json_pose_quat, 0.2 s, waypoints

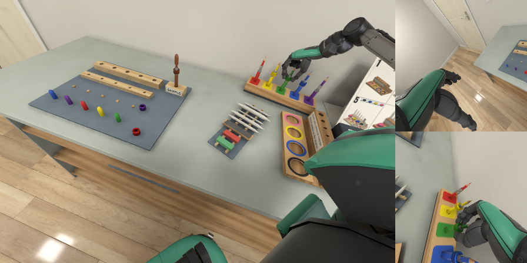R 442 -709 915, 1 -13 -99, 99 14 -1, 17, tips 14 31 125, 24 63 126, 6 63 126, -10 40 66, -21 39 59. L 484 287 1290, 0 0 -100, -95 -30 0, 96, tips 15 12 123, 21 -106 124, 4 -106 125, -13 -107 122, -28 -104 102. Base. Head -32 39. Camera 164 -46 1210, 50 -42 -76, -52 -84 12
{"right": {"position": [0.442, -0.709, 0.915], "rotation": [0.047, 0.655, 0.753, -0.047], "gripper": 0.017, "thumb": [0.014, 0.031, 0.125], "index": [0.024, 0.063, 0.126], "middle": [0.006, 0.063, 0.126], "ring": [-0.010, 0.040, 0.066], "little": [-0.021, 0.039, 0.059]}, "left": {"position": [0.484, 0.287, 1.290], "rotation": [0.000, -0.806, 0.592, 0.000], "gripper": 0.096, "thumb": [0.015, 0.012, 0.123], "index": [0.021, -0.106, 0.124], "middle": [0.004, -0.106, 0.125], "ring": [-0.013, -0.107, 0.122], "little": [-0.028, -0.104, 0.102]}, "base": [0.000, 0.000, 0.000], "head": [-0.566, 0.683]}

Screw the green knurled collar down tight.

{"right": {"position": [0.444, -0.708, 0.915], "rotation": [0.028, 0.888, 0.454, -0.060], "gripper": 0.000, "thumb": [0.016, 0.043, 0.121], "index": [0.023, 0.056, 0.123], "middle": [0.006, 0.057, 0.123], "ring": [-0.010, 0.040, 0.061], "little": [-0.020, 0.040, 0.055]}, "left": {"position": [0.485, 0.288, 1.289]}, "head": [-0.567, 0.666]}
